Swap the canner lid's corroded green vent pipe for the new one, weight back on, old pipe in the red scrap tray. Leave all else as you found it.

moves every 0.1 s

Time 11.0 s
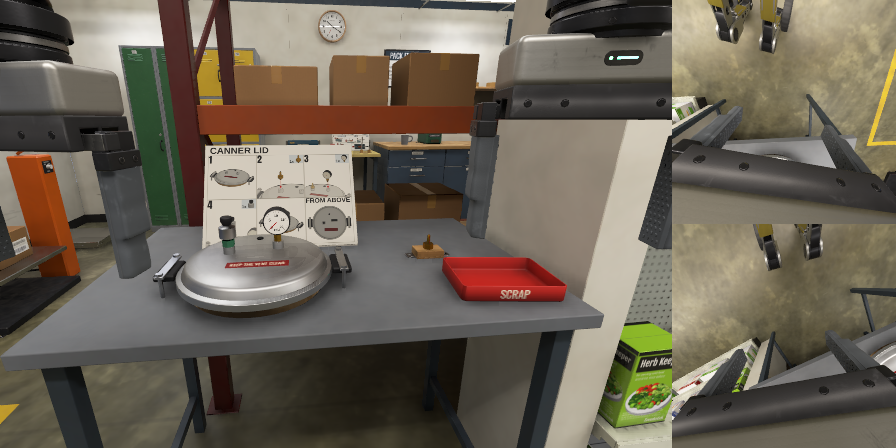C518 R542521308500600500402500519110e583479250 L450525306500600500402500519110e396489262 E510518

hold
B503500504
B510500514
B520500527
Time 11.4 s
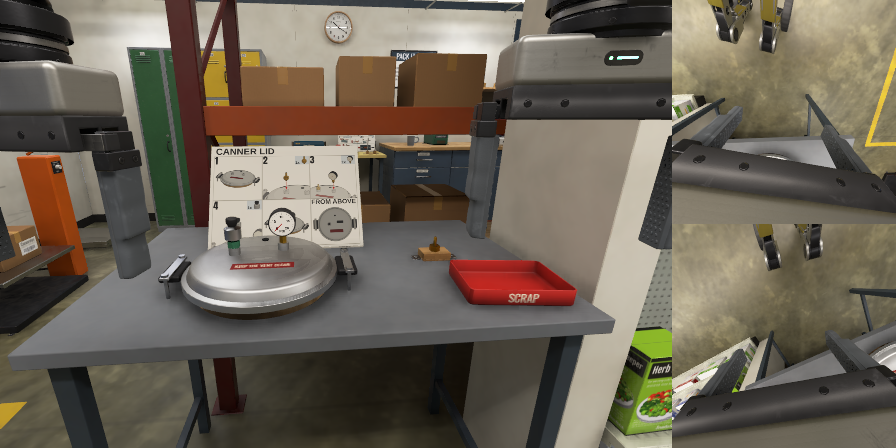C518 R542521308500600500402500519110e583479249 L450525306500600500402500519110e396489262 E510518

B530501541
R499501502 L499501501 B539502553
B545503562
B550503569
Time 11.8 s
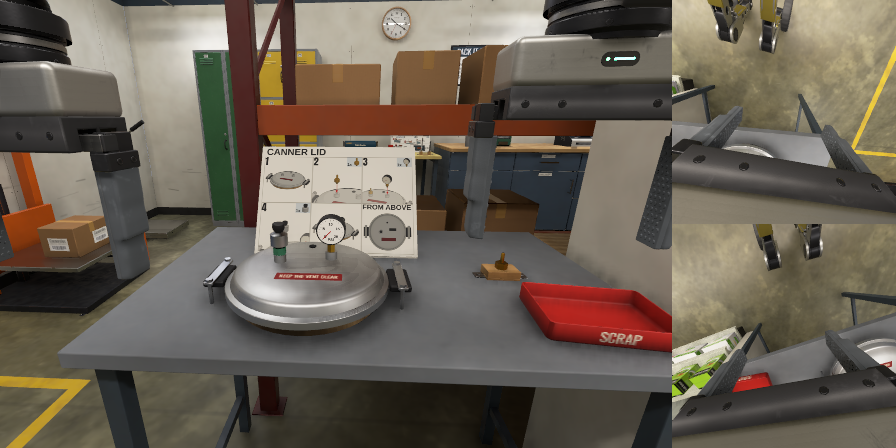C518 R542521308500600500402500519110e583479246 L450525306500600500402500519110e397489262 E510518

B553503573
B554504575
B553504574
L499500499 B551504570
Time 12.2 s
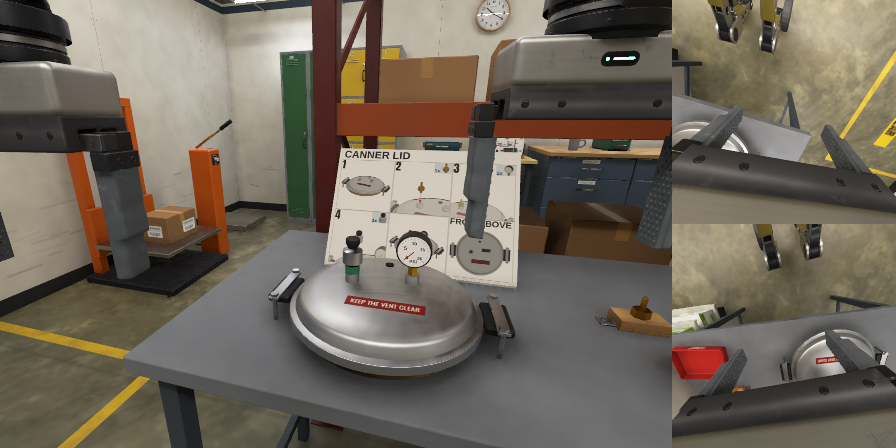C518 R542521308500600500402500519110e583479245 L450525306500600500402500519110e397489262 E510518

B546503563
B539502554
B531501544
B522501531
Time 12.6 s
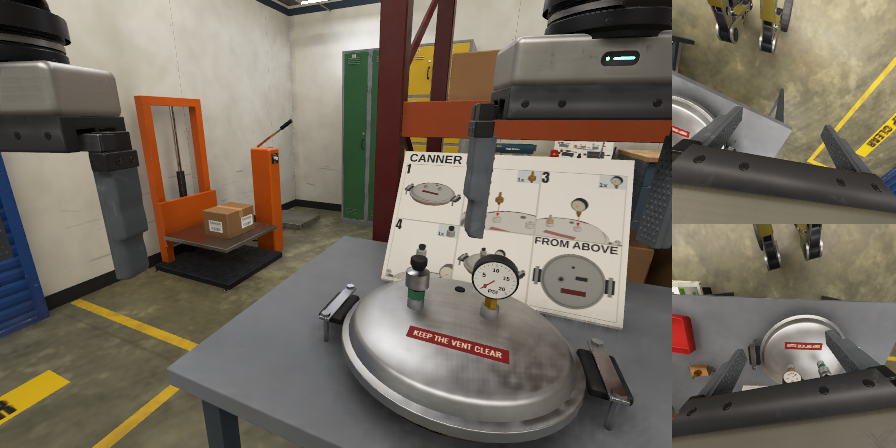C518 R542521308500600500402500519110e583479248 L450525306500600500402500519110e396489262 E510518

L501499500 B512500517
R501499498 L501499500 B507500501
B513500483
B527499465
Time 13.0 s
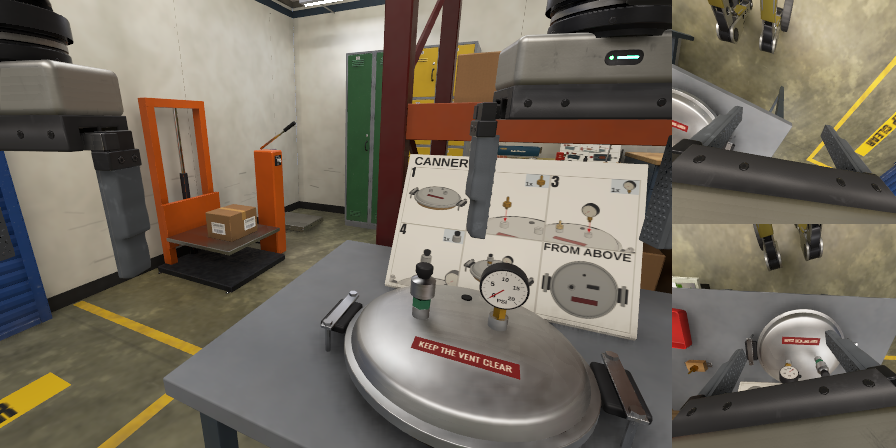C517 R542520308500600500402500519110e583480251 L450525306500600500402500519110e396489260 E510518

L501501503 B540498450
R502502502 L502501503 B546497442
B546498442
B539498451
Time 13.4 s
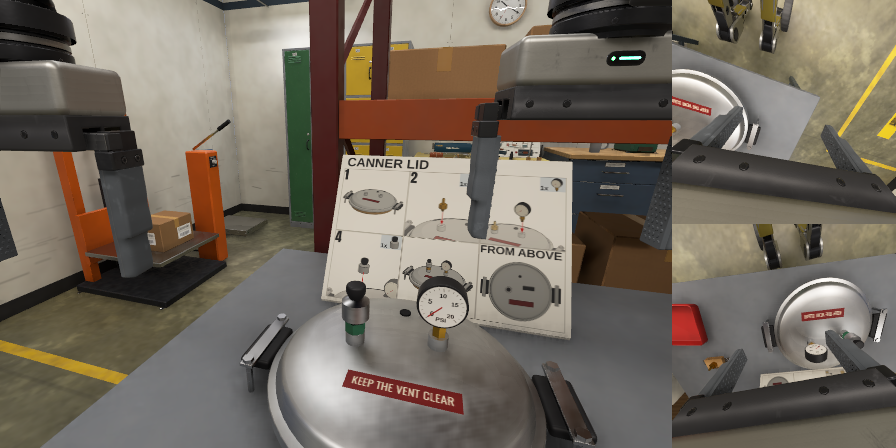C518 R542521308500600500402500519110e582479249 L450525306500600500402500519110e395489258 E510518

B526499467
B511500486
R498498498 L498499497
hold
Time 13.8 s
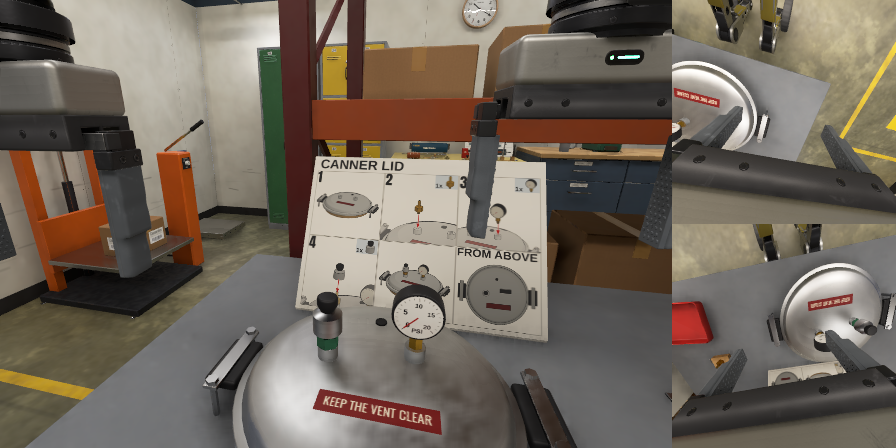C518 R542521308500600500402500519110e584479250 L450525306500600500402500519110e397489262 E510518

hold
hold
hold
hold
E491501
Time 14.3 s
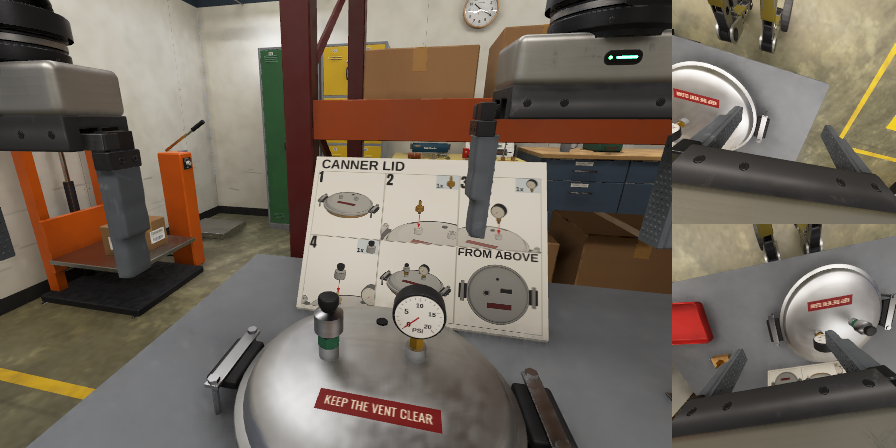C518 R542521308500600500402500518110e583479250 L450525306500600500402500518110e396489262 E510518

E468504
E437507
E414510
E411510
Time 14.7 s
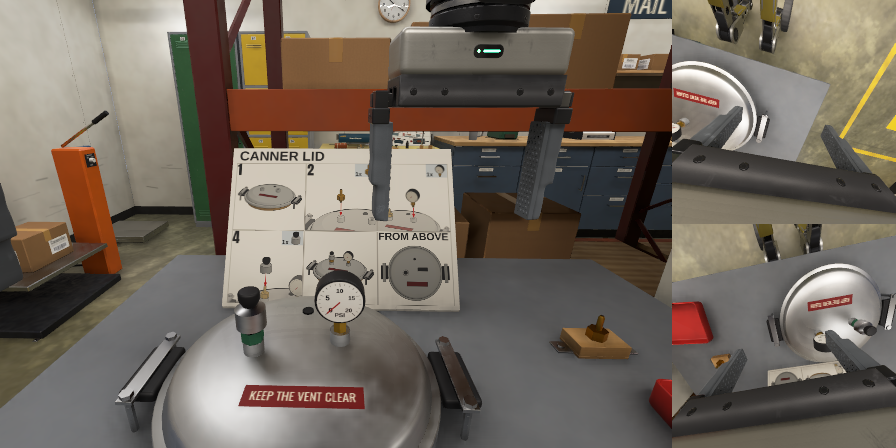C519 R519520316500600500400500493110e574479271 L431524291500600500400500493110e391488234 E495519

E431508
hold
hold
hold
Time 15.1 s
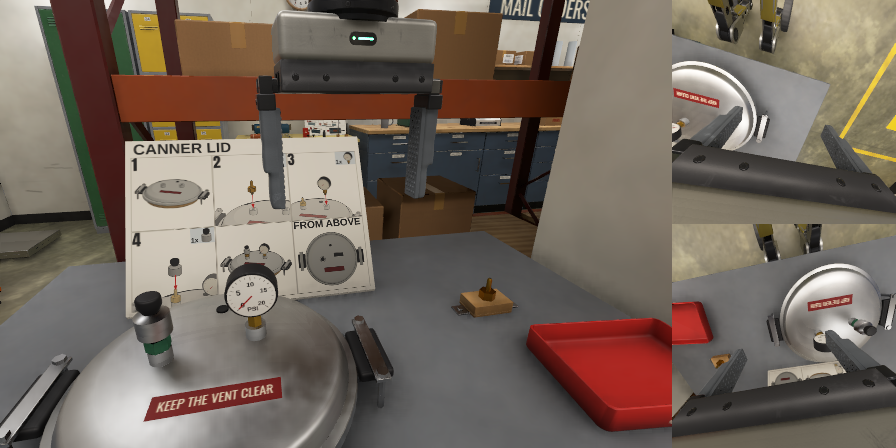C521 R503520318500600500403500474110e565478284 L421524277500600500403500474110e391488214 E485521

hold
hold
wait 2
R506507499500508500487 L505504507503504501500
R513514499500518500462e517506503 L511509516506509501500
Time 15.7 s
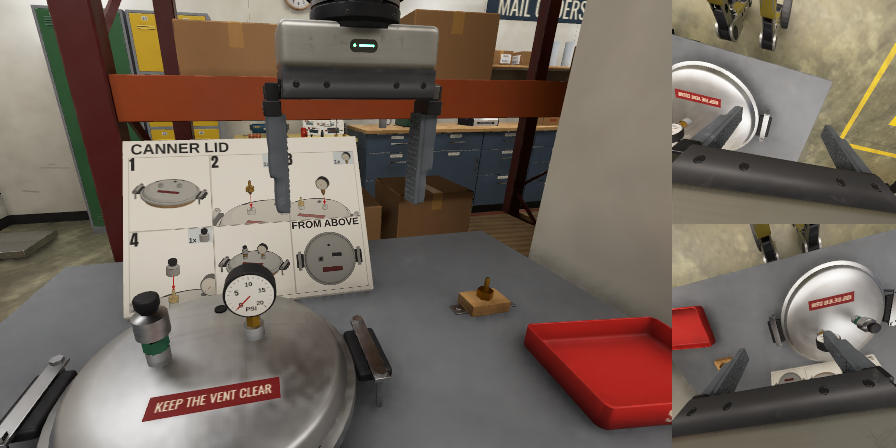C521 R504522318500600500402500482089e566478284 L422525279499600503402500478110e391488214 E485521

R521522499500528500500e526512506 L518513527509514502500
R525526499500536500486e530514505 L523517535512518502500
R522523498500540500500e526513505 L526519538515520501500
R515516498500540500500e518509503 L527519539515521499500
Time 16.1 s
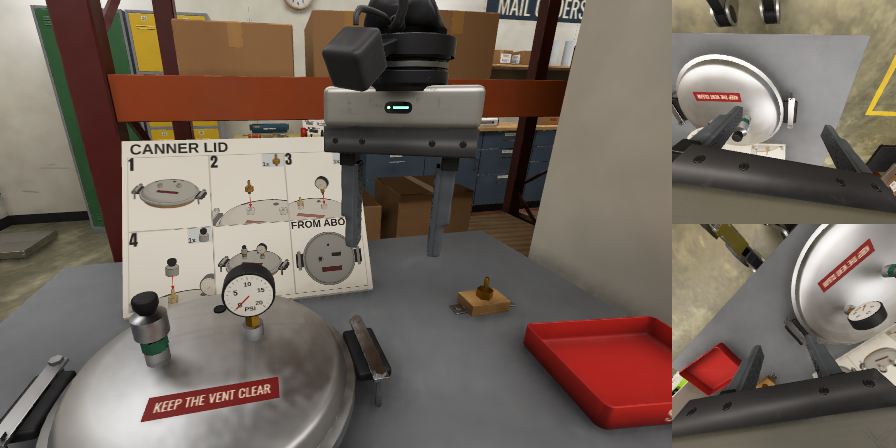C521 R513531317500600500406500535059e577484286 L432532294501598521400500505110e392487221 E485521

R508508499500540500500e509506503 L528520539515521498500e493511525
R503503500500540500500e503502500 L529520539515521497500e492515526
R500500500499540500500e500501501 L528518538515521496500
R499499499499540500500 L527516535514519495500
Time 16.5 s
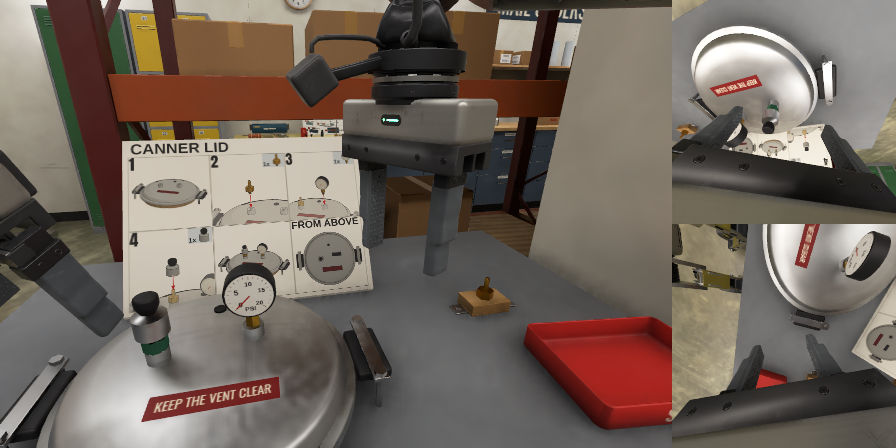C521 R515532317500600500442500581059e580485287 L444541310514591539406500535110e391491232 E485521

R500500500500540500500e500501501 L521513527511515496500e494514519
R500500500500540500500 L514509518507510497500e493516516
R500500500500540500500e501502501 L507504510504505498500e495511509
R500499500500539500500
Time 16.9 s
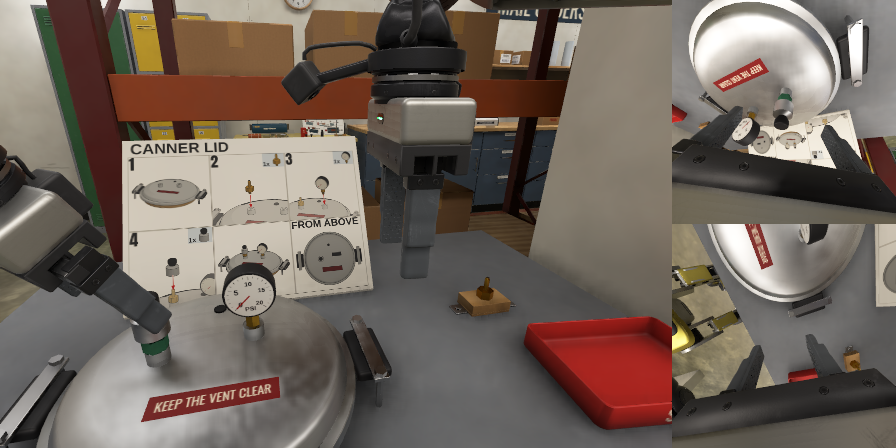C521 R515532317500600500497500600059e580485287 L450544317523587544411500546110e389496239 E485521

R501500500500532500500e501502503 L501500501
R500500500500523500500
R500501500500512500500
R500500500500504500500
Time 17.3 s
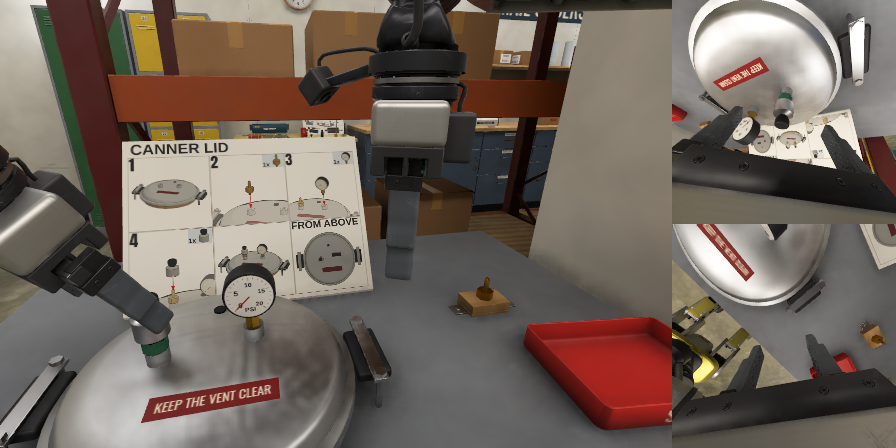C521 R515533317500600500526500597059e580485287 L450544317523587544411500546110e389497239 E485521

hold
hold
L502510505500500500474
L505522511500500499460
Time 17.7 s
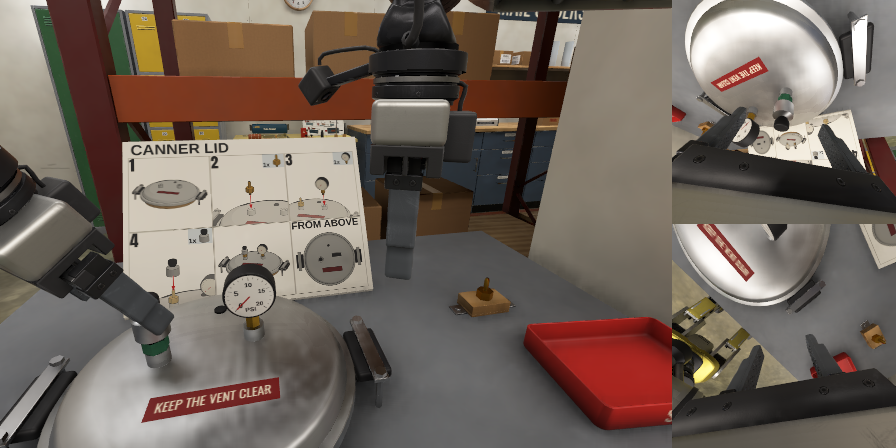C521 R515533317500600500526500597059e580485287 L450547318523587544411500546086e389497240 E485521

L508529515500501499460
L508529515500501500477
L507525513500500500500
L505519510
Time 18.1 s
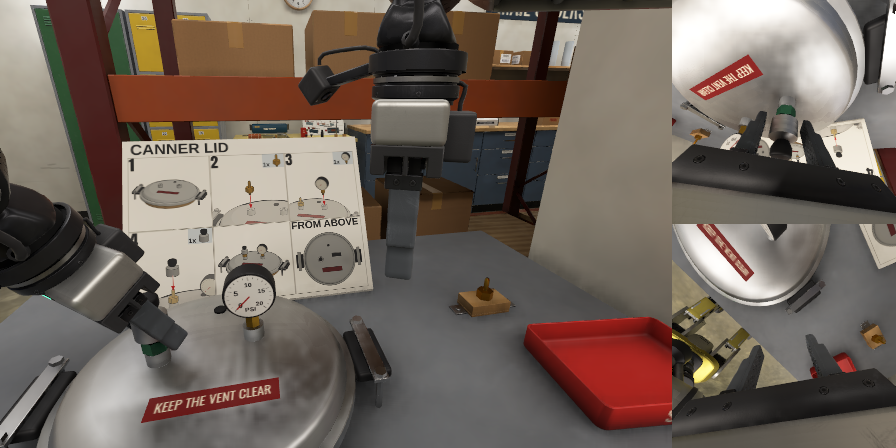C521 R515533317500600500526500597059e580485287 L454559324524587544412500547048e392498247 E485521

L503510505
L501503501
hold
L500500500500500500460
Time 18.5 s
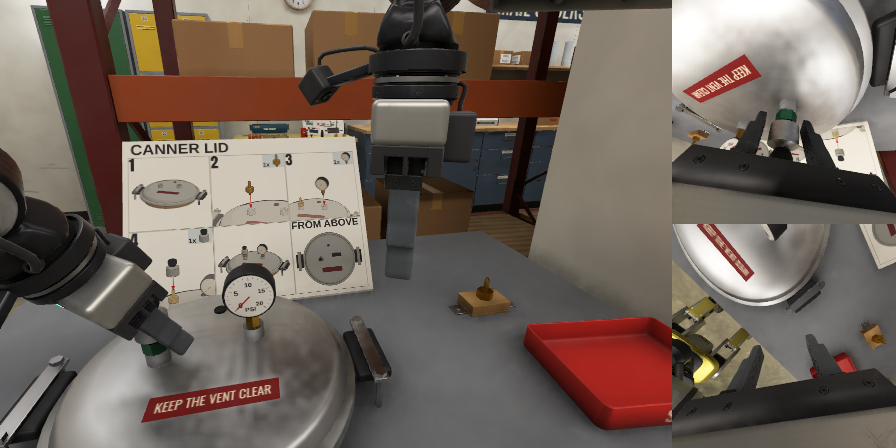C521 R515533317500600500526500597059e580485287 L454560325524587544412500547048e393499249 E485521

L500500500500500500460
L500500500500500500464
hold
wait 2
L500489500
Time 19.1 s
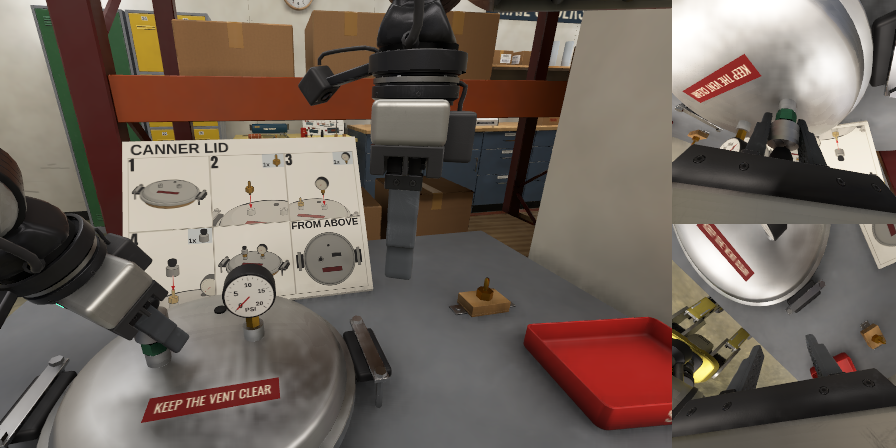C521 R515533317500600500526500597059e580485287 L454560325524587544412500547034e393499249 E485521

R498500500500502500500 L499477499
R491500500500509500500 L497470497
R481501500500517500500 L491472492500499500500e495498487
R469502501500529499500 L480483482500496500500e485504476
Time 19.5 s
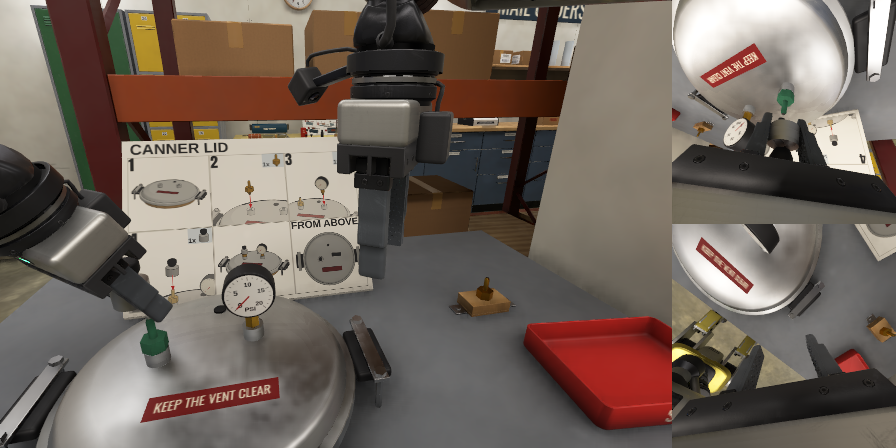C521 R509533317500600500543501590059e576483287 L451548322523587544411500546034e392497245 E485521

R459502501500539499500e462492506 L468496471500494500500
R453502500500543500500e457494506 L462505465500493500500
R453503501500545500500 L461508463500492500500
R453502501501545500500 L461509462500492500500
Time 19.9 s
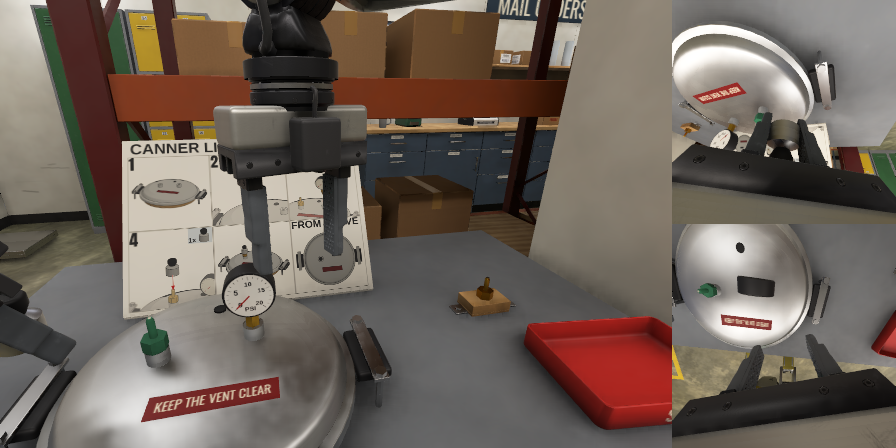C521 R489534318501600499589500546059e557480288 L435550307518586547407500536034e381503228 E485521

R452502501501545500500 L460509463499493500500
R452503501500545500500e452504498 L461510463499493500500
R453503501500545501500e453509499 L463509465499493501500
R454504501501545500500e454513498 L470507472499494501500
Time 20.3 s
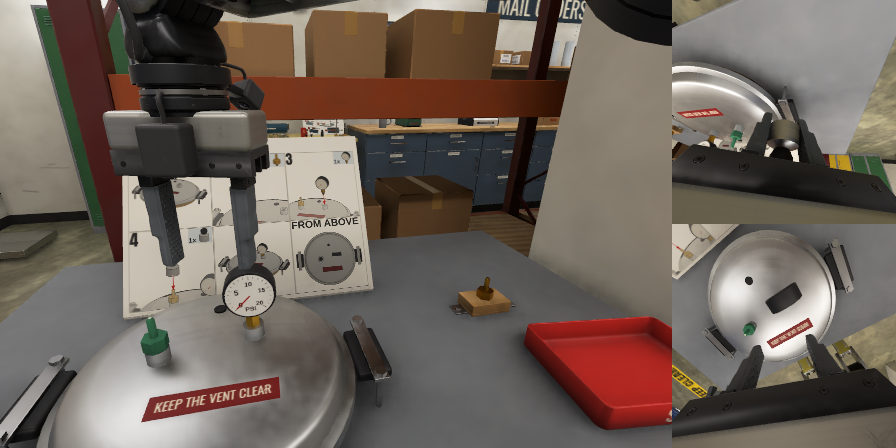C521 R469535319500600499598500481059e536481287 L419554292514586549403501526034e373521209 E485521

R456507502501545500500e457519503 L479505481499496501500
R462516504500540501500e466525511 L490503491
R471525506500533501500e474525512 L497501497500499500500
R482527506500523500500e484520510
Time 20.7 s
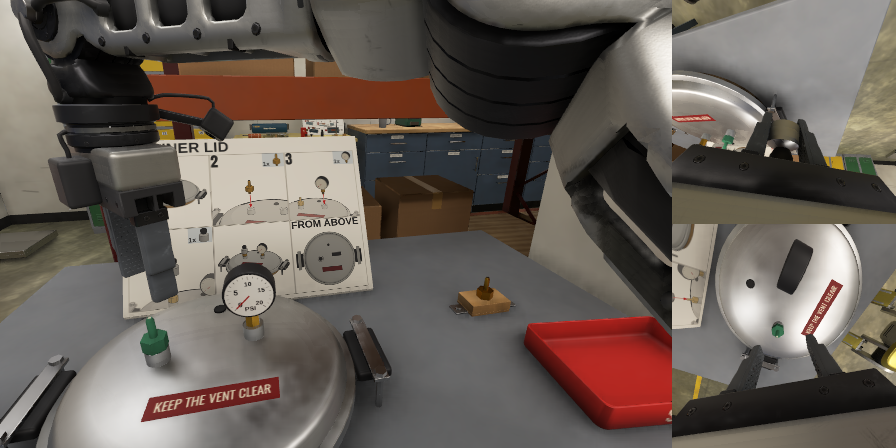C521 R454543320500600499574499432059e520491290 L415555289512587549403500523034e372529204 E485521

R490522505500514500500e493515510 L500499500500500500500
R496513503
hold
R500500500
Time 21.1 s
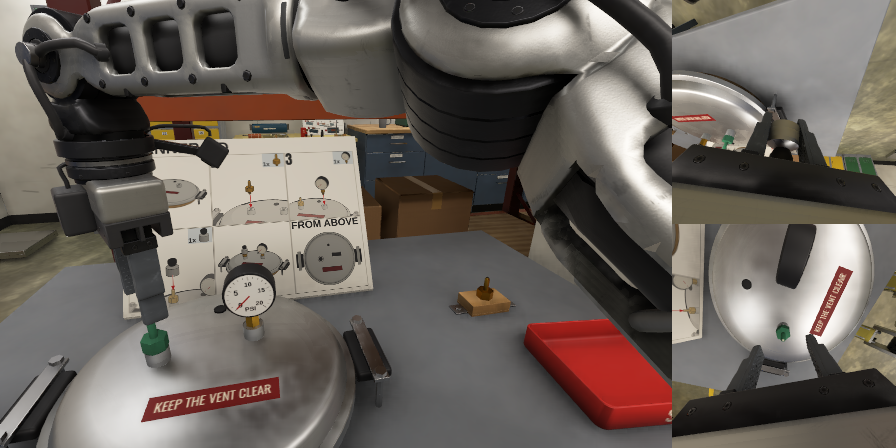C521 R452547321500600499568499427059e518495293 L415555289512587549403500524034e372529204 E485521

L500500500
hold
R500500500500501500500
hold
hold
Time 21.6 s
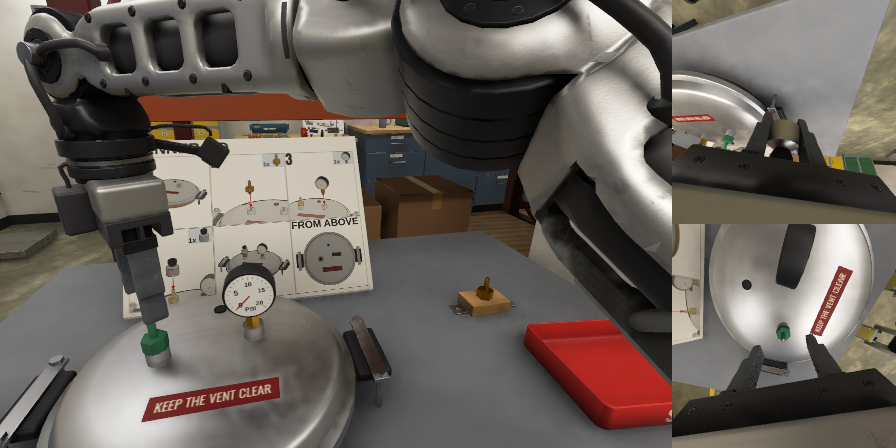C521 R452547322500600499567499426059e518495293 L415555289512587549403500524034e372529204 E485521

R500508500500500500491
R500517500501500500480
R500523500501501500500
R500524500500501501495
